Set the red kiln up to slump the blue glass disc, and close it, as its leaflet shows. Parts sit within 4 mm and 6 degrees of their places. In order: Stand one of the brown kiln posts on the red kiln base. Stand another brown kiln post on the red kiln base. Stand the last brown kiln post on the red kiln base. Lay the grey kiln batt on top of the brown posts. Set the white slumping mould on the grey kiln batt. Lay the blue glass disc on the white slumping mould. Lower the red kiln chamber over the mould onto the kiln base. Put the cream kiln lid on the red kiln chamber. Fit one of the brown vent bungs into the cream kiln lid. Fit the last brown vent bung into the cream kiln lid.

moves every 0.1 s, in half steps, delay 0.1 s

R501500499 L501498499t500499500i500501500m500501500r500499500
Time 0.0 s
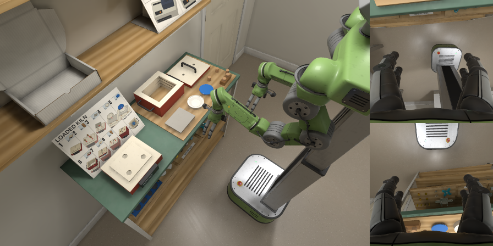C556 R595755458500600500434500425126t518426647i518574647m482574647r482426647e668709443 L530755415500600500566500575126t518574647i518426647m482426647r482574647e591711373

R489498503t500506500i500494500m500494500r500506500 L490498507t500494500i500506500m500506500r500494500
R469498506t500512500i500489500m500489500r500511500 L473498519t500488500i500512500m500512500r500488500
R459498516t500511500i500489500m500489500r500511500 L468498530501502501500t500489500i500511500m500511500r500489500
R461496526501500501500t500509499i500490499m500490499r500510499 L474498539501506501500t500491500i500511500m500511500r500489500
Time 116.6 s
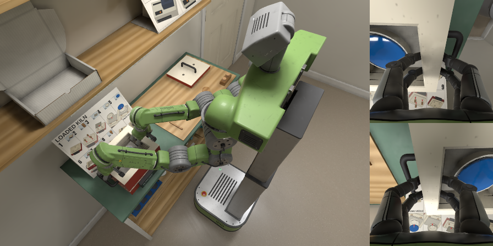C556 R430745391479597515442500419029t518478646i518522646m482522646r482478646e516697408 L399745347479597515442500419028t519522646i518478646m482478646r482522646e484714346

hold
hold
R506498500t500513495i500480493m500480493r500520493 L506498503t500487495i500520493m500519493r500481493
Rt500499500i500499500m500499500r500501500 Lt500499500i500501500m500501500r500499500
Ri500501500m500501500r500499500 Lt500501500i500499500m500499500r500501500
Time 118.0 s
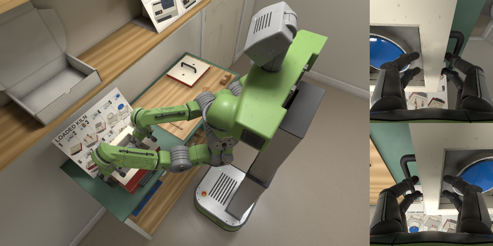C556 R431745391479597515442500419049t518467646i518533647m482533647r482467647e516697408 L400745347479597515442500419050t519533647i518468646m482468646r482533647e484714346

R506450503 L504452499
R506444506 L506446497
R510452518 L514454494501496501500
R519464538 L525466485503490503500
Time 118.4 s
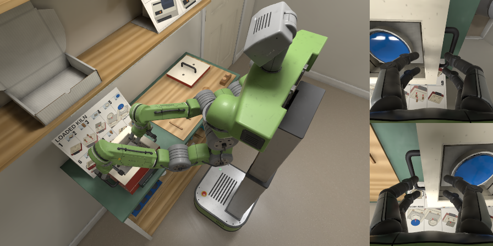C556 R431736391479597515442500418049t518467646i518533647m482533647r482467647e516692408 L400736347478596515442500418049t519533647i518467646m482468646r482533647e483708346

R529478559499502499500 L538478475503484506500
R540488580 L546480472504478507500
R544496595499500499500 L548482471506474508500
R547504604499500496500e519514529 L546484472506474508500e541522495
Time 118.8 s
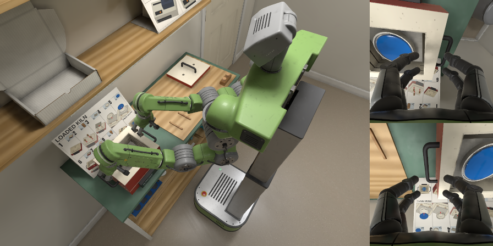C556 R437732405479597514442499419050t518467646i518533647m482533647r482467647e522697417 L407732342472595514454500411049t519533647i518467646m482468646r482533647e493710345

R546508605e512504528 L542488474503478508500e532524498
R546510605497500497500e516502527 L532492478501484504500e527518498
R546512605497500497500 L525494483501488501500
R547512607 L520496488501492501500
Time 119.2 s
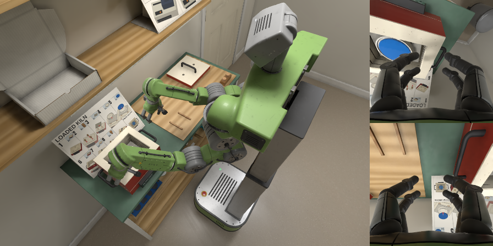C556 R446733426481597513442500419050t518467646i518533647m482533647r482467647e531700427 L414729337465593512467500406049t519533647i518467646m482468646r482533647e499713345

R547512607499502496500 L514498491
R547512607497502494500
R547514604497500494500
R546514602499500496500
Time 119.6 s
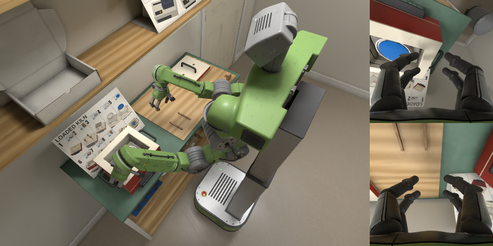C556 R455736448484598511441499419050t518467646i518533647m482533647r482467647e537703436 L416729335464593512469500405049t519533647i518467646m482468646r482533647e501714345

R546512602499500496500
R547514604499500496500
R547514604499500496500
R547514604499502496500
